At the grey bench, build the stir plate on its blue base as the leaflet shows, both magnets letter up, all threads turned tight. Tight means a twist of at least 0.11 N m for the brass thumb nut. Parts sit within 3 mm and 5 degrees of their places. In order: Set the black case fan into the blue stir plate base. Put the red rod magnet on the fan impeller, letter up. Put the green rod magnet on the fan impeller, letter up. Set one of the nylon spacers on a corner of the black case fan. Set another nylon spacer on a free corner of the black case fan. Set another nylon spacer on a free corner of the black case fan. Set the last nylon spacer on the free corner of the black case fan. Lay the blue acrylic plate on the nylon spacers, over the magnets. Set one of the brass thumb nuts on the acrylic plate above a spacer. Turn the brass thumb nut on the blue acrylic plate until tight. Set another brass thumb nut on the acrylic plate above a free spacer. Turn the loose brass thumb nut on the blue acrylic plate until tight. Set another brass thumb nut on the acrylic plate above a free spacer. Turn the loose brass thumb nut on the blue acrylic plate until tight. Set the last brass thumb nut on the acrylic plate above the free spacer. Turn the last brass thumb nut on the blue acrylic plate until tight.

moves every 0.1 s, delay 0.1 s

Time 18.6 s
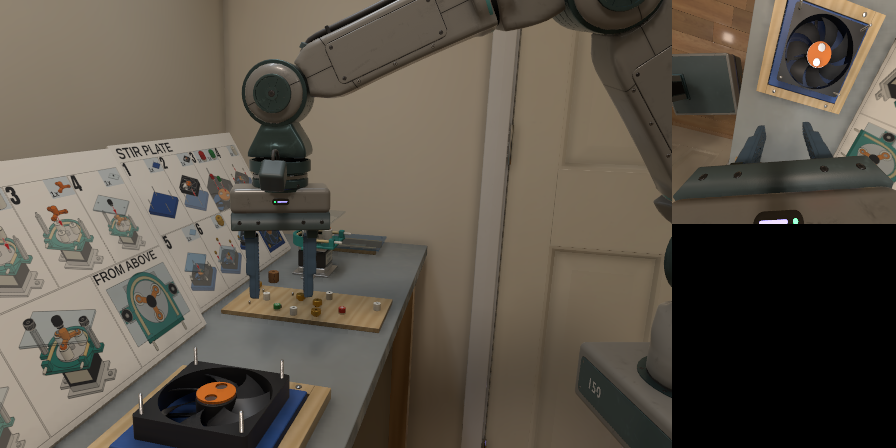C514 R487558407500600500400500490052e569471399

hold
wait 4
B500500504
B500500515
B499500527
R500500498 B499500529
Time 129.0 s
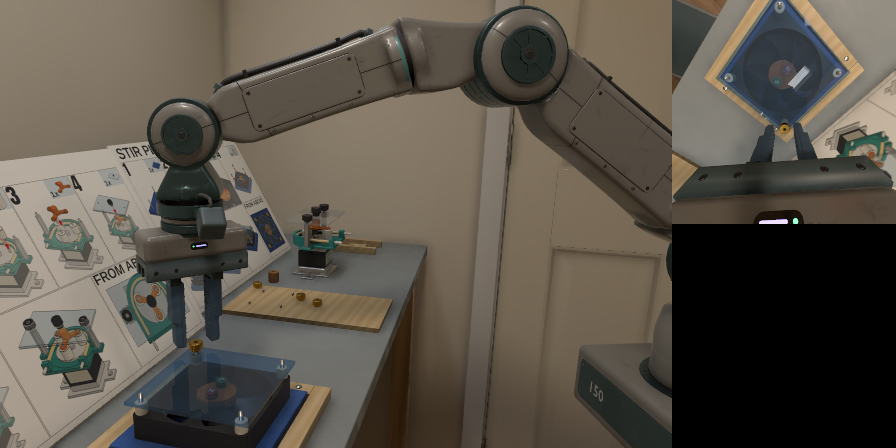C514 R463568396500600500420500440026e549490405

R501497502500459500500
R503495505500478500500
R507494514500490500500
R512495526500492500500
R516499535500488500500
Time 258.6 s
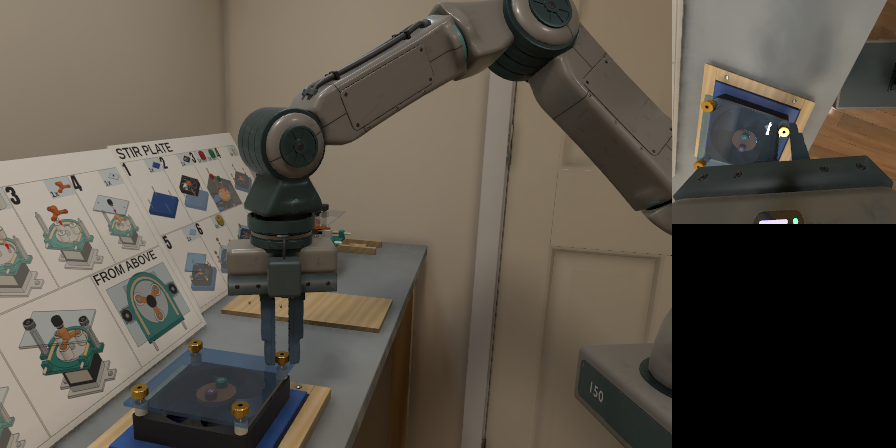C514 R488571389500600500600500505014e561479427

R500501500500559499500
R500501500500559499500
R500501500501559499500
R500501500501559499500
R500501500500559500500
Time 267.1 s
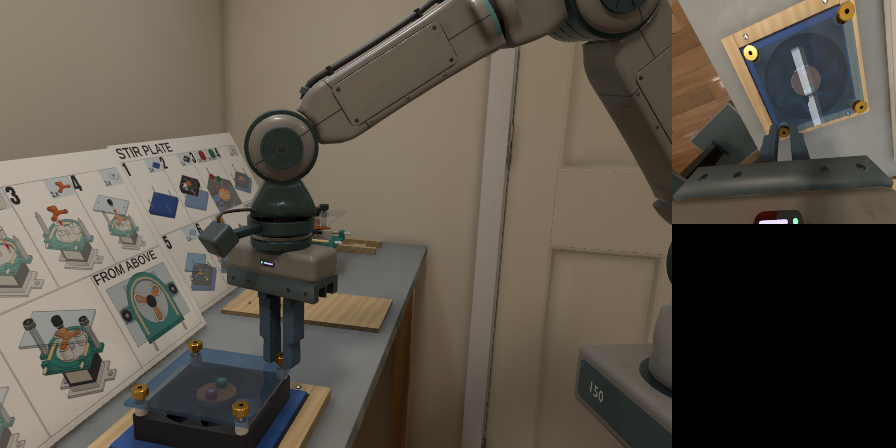C514 R488571389500600500421500561015e567473398

R500501500500525500500
hold
hold
R500501500500519499500e499501498
R500501500500535499500
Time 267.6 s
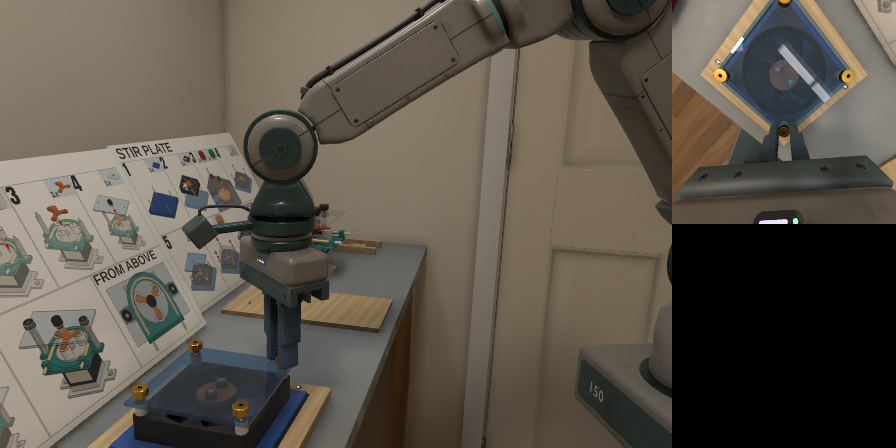C514 R488571389500600500445500584014e567473394

R500501500501529500500
R500501500501512500500
hold
hold
R500501500500500500512
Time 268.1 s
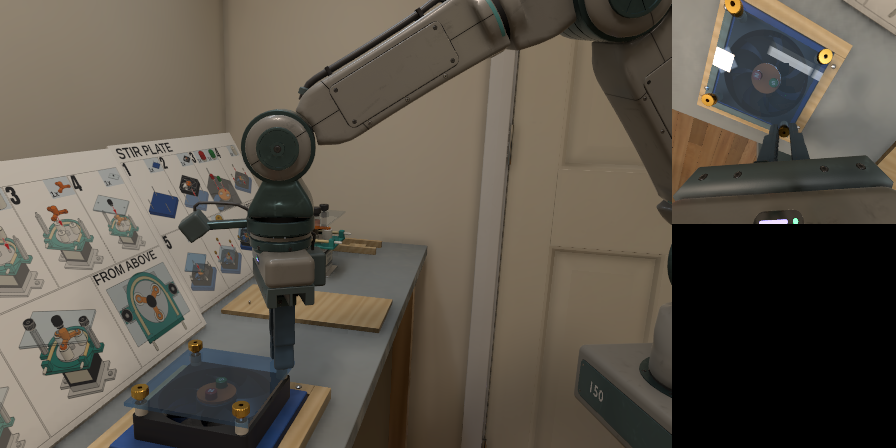C514 R488571389500600500475500597014e567473392

hold
R500500500
hold
R500498500
R500494500
R501488500500500500503
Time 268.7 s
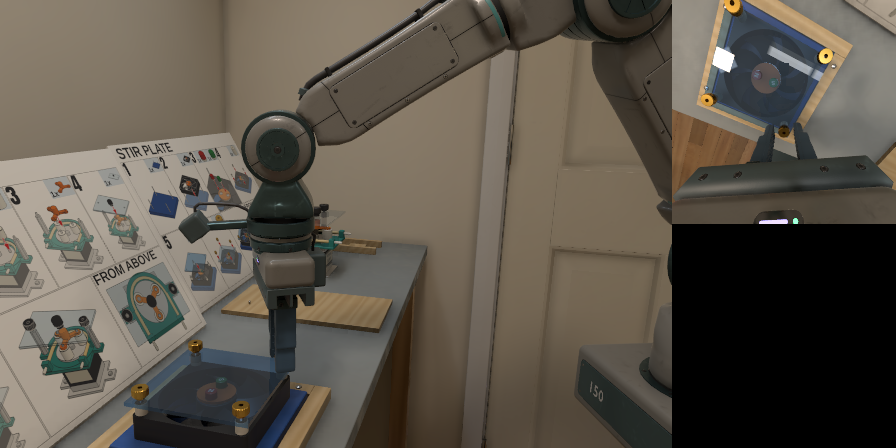C514 R488571389500600500475500597026e567473392

R503479500
R507471498500500500505
R514463496
R520459495500500500504
R522460495
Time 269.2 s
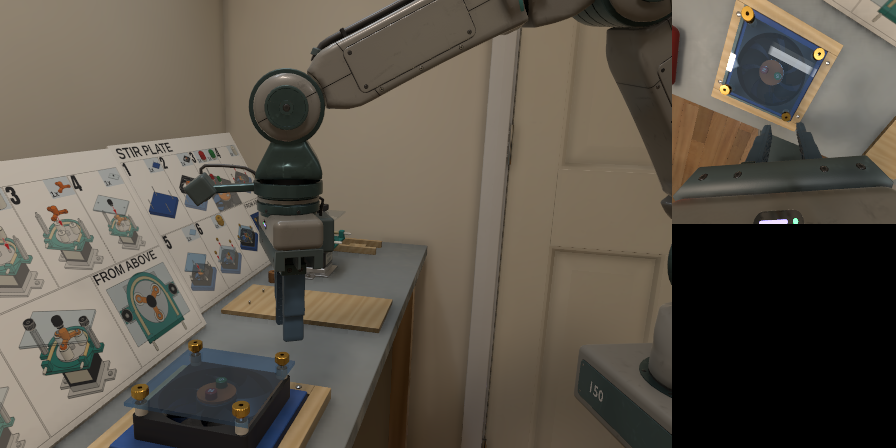C514 R491560388500600500475500597034e573469393

R521466495
R515476495
R510484497
R504493499
hold
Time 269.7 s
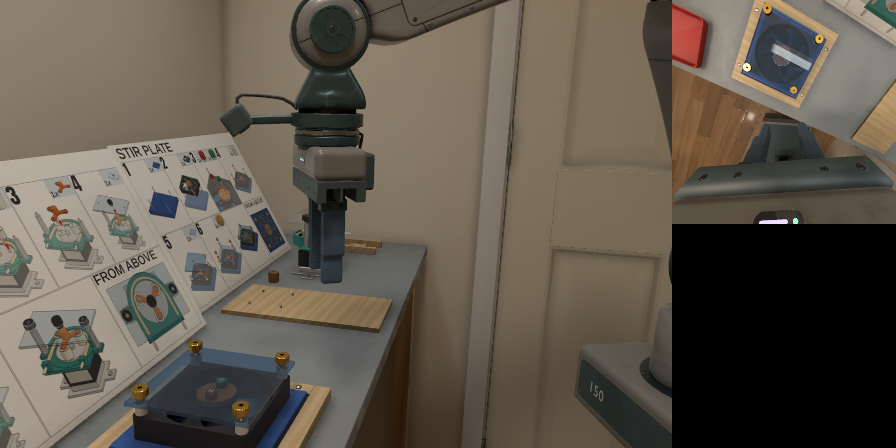C514 R500544386500600500475500597038e584462395

hold
hold
hold
hold
hold
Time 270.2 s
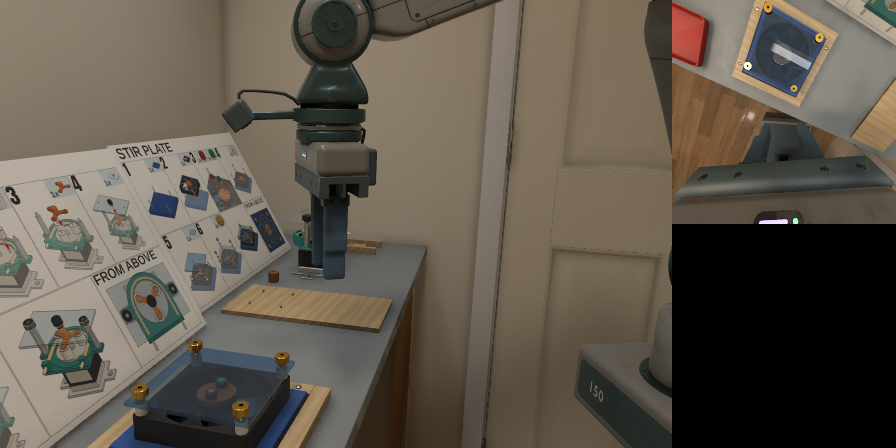C514 R500544386500600500475500597038e585462395

hold
hold
hold
hold
hold
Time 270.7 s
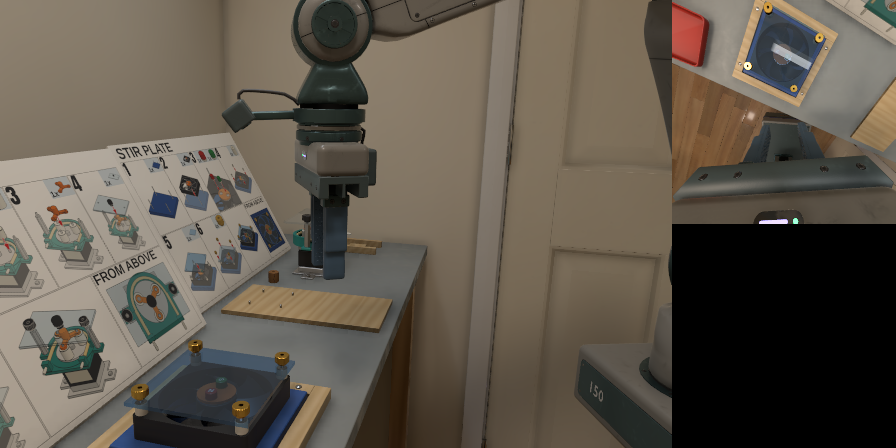C514 R500544386500600500475500597038e585462395

done
